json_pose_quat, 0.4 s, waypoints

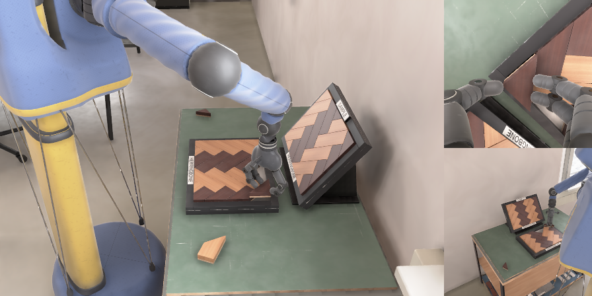R 392 -646 87, 0 0 -100, -18 98 0, 45, tips 0 -35 159, 15 32 160, -15 33 160. Base. Camera -470 -1571 1094, 49 67 -55, 81 -59 0
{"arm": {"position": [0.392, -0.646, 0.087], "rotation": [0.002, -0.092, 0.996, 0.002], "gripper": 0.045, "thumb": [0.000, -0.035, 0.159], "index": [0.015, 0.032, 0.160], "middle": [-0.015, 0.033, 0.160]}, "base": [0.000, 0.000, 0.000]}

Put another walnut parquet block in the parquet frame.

{"arm": {"position": [0.392, -0.645, 0.078], "rotation": [0.002, -0.096, 0.995, -0.002], "gripper": 0.030, "thumb": [0.000, -0.023, 0.154], "index": [0.015, 0.023, 0.157], "middle": [-0.015, 0.024, 0.157]}}
